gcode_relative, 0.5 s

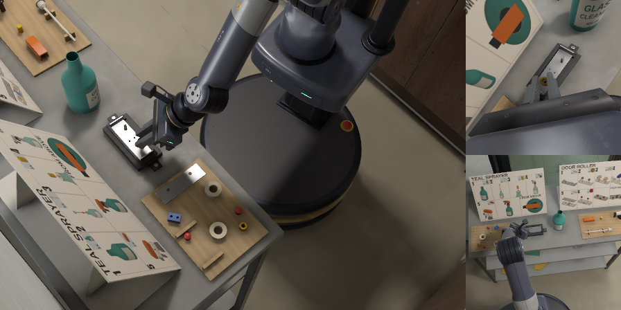R 553 -130 842, 38 -49 -78, -79 -61 0, 17. Camera 985 328 1917, -43 -22 -88, -59 81 8

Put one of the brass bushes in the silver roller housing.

G91 G1 X0.0 Y0.1 Z-11.1 A0.0 B0.0 C0.0 S7.7
